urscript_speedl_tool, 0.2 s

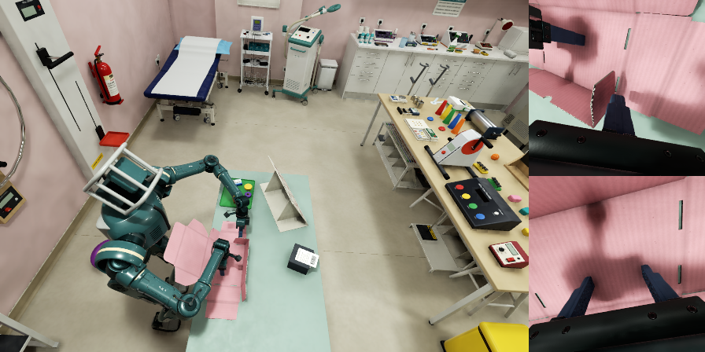R -120 1321 643, 0 100 0, -3 0 -100, 76. L -41 1276 808, -1 90 -44, 5 44 90, 0. Base. Camera 2116, 5 70 71, 100 -7 0

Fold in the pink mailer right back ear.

speedl(in_tool([0.000, 0.000, 0.000, 0.00, 0.00, 0.00]), a=5) # right
rq_move(79) # right
speedl(in_tool([0.064, 0.139, -0.076, 0.25, -0.19, 0.12]), a=5) # left
rq_move(255) # left
set_base([0.000, 0.000, 0.00])
